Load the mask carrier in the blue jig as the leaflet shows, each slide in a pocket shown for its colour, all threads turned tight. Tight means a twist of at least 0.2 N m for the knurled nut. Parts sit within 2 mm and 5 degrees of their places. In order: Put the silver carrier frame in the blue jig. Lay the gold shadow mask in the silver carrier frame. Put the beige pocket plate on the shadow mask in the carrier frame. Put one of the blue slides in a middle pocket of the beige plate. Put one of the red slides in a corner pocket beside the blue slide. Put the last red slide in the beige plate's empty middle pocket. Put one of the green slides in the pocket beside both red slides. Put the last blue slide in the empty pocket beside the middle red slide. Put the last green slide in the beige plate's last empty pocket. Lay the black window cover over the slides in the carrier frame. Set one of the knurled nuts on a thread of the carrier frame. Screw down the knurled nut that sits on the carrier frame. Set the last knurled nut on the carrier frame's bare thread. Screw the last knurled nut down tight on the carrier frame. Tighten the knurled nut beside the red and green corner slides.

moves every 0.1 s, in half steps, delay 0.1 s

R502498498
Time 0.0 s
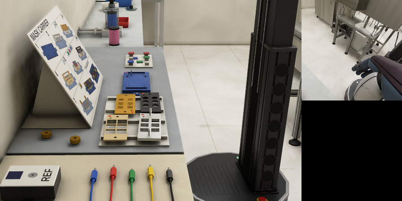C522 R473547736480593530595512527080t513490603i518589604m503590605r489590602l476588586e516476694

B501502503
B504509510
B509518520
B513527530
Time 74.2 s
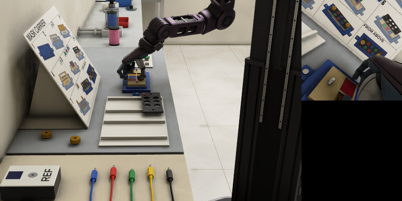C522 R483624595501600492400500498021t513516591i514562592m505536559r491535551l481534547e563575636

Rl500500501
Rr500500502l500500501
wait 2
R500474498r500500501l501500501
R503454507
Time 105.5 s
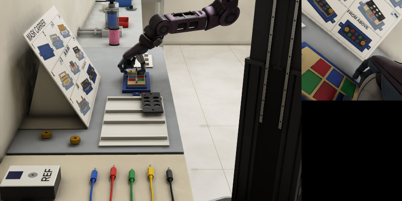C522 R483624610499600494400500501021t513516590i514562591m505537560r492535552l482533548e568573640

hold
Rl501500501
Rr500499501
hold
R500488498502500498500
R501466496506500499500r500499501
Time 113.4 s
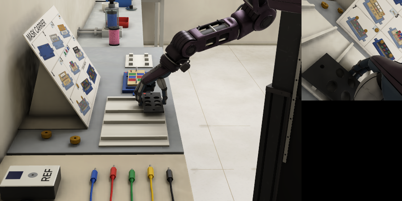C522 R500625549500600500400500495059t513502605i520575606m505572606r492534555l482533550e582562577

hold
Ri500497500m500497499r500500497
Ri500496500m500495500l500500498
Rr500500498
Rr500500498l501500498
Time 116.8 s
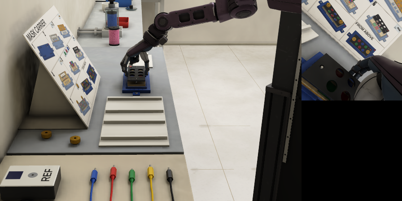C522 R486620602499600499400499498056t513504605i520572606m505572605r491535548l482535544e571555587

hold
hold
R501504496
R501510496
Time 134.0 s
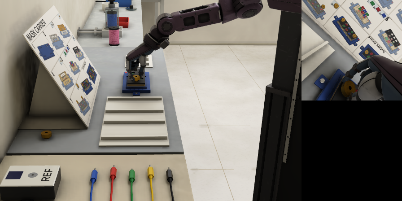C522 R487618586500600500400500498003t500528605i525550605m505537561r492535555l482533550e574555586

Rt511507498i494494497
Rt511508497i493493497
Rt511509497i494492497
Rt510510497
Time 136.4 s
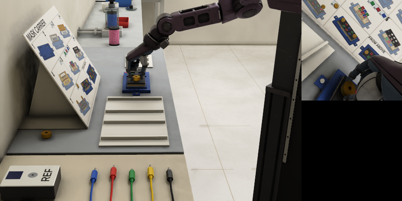C522 R487618586500600500400500498010t508523605i517555605m505537561r492535555l482533550e574555586

Rt505500500i498502500
Rt503497500i498504501
Rt503495500i498505500
Rt499496500i501504500
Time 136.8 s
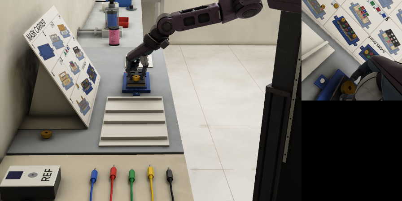C522 R487618586500600500400500498013t514521605i513557606m505537561r492535555l482533550e574555586

Rt491499500i507501500
Rt485503500i513497500
Rt484507500i514493500
Rt491508499i509492499
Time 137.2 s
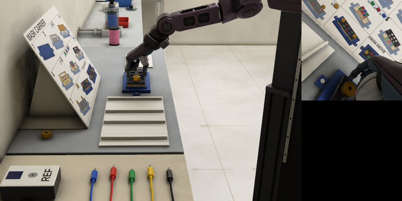C522 R487618586500600500400500498017t507518605i519560606m505537561r492535555l482533550e574555586

Rt500510500i501491499
Rt507511499i495490498
Rt508511499i493490497
Rt509507499i495494498
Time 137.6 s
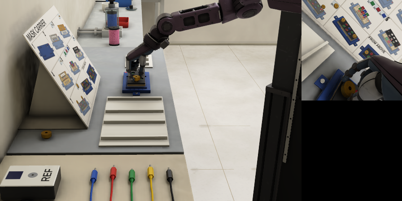C522 R487618586500600500400500498004t499527605i526550605m505537561r492535555l482533550e574555586

Rt509506499
Rt510506499i495494498
Rt510506498i494494497
Rt511507498i493494497
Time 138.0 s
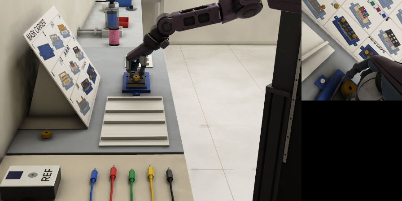C522 R487618586500600500400500498005t502526605i523551605m505537561r492535555l482533550e574555586

Rt511508497i494493497
Rt510509497i494492497
Rt509510497i496491498
hold
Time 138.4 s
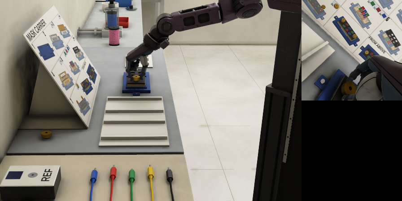C522 R487618586500600500400500498011t510523605i516555605m505537561r492535555l482533550e574555586

Rt502498500i498503500
Rt501495500i499505500
Rt498495500
Rt493497500i505503500
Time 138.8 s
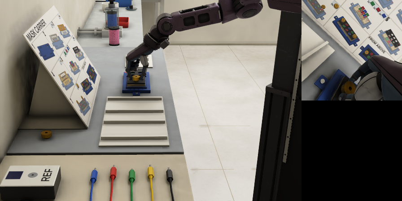C522 R487618586500600500400500498014t515521605i512558606m505537561r492535555l482533550e574555586

Rt487501500i512499500
Rt484506500i515495500
Rt488508500i511493500
Rt496509500i504492499
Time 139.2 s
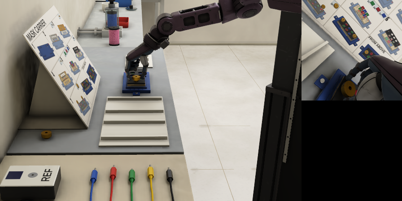C522 R487618586500600500400500498016t503519605i523559606m505537561r492535555l482533550e574555586

Rt505511499i497490498
Rt509511499i494489497
Rt509507499
Ri495494498
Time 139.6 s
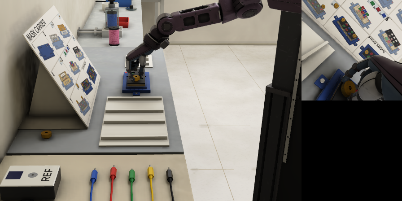C522 R487618586500600500400500498003t500528605i526550605m505537561r492535555l482533550e574555586

Rt509505499i494494498
Rt510506499i494494498
Rt511506498i494494497
Rt512507498i494494497
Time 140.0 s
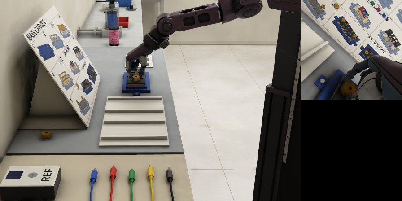C522 R487618586500600500400500498006t502526605i522552605m505537561r492535555l482533550e574555586

Rt512508497i494493497
R501500496i495491497
Rt508510497i497490498
Rt503499500i497501500
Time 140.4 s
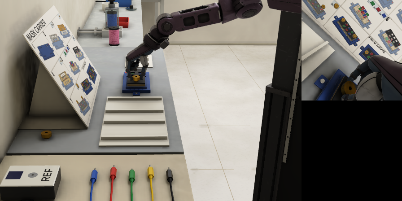C522 R487618586500600500400500498011t511523605i515555605m505537561r492535555l482533550e574555586

Rt502496500i498504500
Rt501495500i499505500
Rt497496500i503504500
Rt490499500i509500500
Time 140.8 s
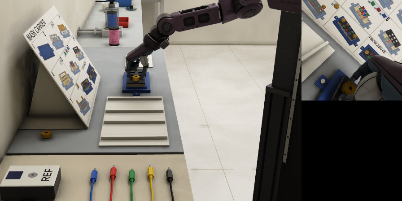C522 R487618586500600500400500498016t515520604i512559606m505537561r492535555l482533550e574555586

Rt484504500i514496500
Rt485507500i514493500
Rt492509500i507492500
Rt502510500i499491499
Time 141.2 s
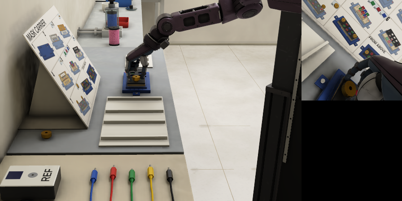C522 R487618586500600500400500498014t500521605i526557606m505537561r492535555l482533550e574555586

Rt508512499i494489497
Rt510508500i494491498
hold
Rt509505499i495494498
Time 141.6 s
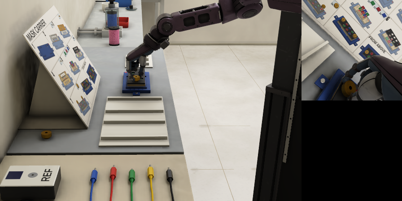C522 R487618586500600500400500498003t500528605i525550605m505537561r492535555l482533550e574555586

Rt510506498i495494497
Rt511506498i494494497
Rt511507498i493494497
Rt511508497i493493497
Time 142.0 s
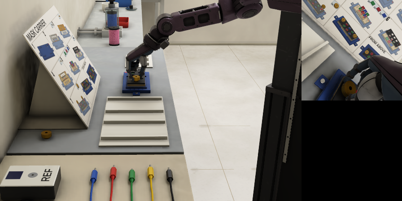C522 R487618586500600500400500498007t503525605i522552605m505537561r492535555l482533550e574555586

Rt510509497i494492497
Rt509510497
Rt505500500i498501500
Rt504498500i499504500
